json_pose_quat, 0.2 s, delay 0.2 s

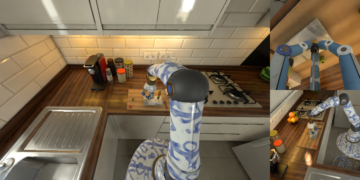R 495 139 985, 0 0 -100, 85 53 -1, 14, tips 0 -16 147, 13 7 146, -13 8 147. Base. Camera 19 165 1547, 68 12 -72, 18 -98 0
{"arm": {"position": [0.495, 0.139, 0.985], "rotation": [0.001, -0.486, -0.874, 0.002], "gripper": 0.014, "thumb": [0.000, -0.016, 0.147], "index": [0.013, 0.007, 0.146], "middle": [-0.013, 0.008, 0.147]}, "base": [0.000, 0.000, 0.000]}

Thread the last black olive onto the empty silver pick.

{"arm": {"rotation": [0.001, -0.486, -0.874, 0.001], "gripper": 0.020, "thumb": [0.000, -0.020, 0.147], "index": [0.016, 0.010, 0.146], "middle": [-0.015, 0.009, 0.147]}}
